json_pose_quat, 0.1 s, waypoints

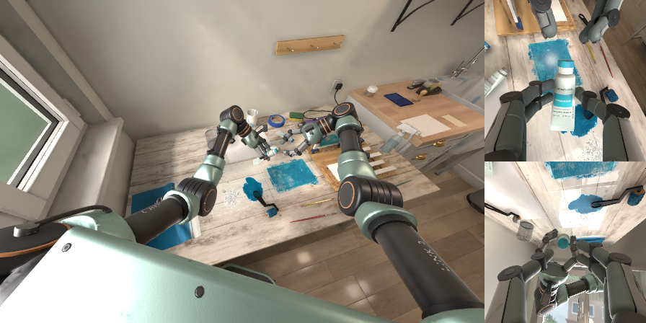R 626 -44 225, -21 74 -64, -92 -37 -12, 34, tips 0 -26 146, 12 25 147, -12 25 147. L 610 24 173, 0 -66 -75, -98 -17 14, 29, tips 0 22 145, 12 -23 146, -12 -25 146. Base. Head 14 52. Camera 128 18 726, 59 15 -79, 24 -97 0
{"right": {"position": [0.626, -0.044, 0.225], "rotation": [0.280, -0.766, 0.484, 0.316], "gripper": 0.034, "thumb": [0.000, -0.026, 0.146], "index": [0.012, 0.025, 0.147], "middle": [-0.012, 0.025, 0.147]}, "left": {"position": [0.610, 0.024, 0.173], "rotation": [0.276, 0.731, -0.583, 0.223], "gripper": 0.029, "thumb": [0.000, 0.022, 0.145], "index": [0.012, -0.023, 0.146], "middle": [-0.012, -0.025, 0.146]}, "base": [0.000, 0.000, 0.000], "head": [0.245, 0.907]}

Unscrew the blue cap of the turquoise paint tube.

{"right": {"position": [0.629, -0.033, 0.215], "rotation": [0.281, -0.768, 0.483, 0.315], "gripper": 0.033, "index": [0.012, 0.024, 0.146], "middle": [-0.012, 0.024, 0.146]}, "left": {"rotation": [0.275, 0.733, -0.580, 0.223], "gripper": 0.012, "thumb": [0.000, -0.005, 0.133], "index": [0.012, -0.002, 0.138], "middle": [-0.012, -0.004, 0.139]}, "head": [0.238, 0.910]}
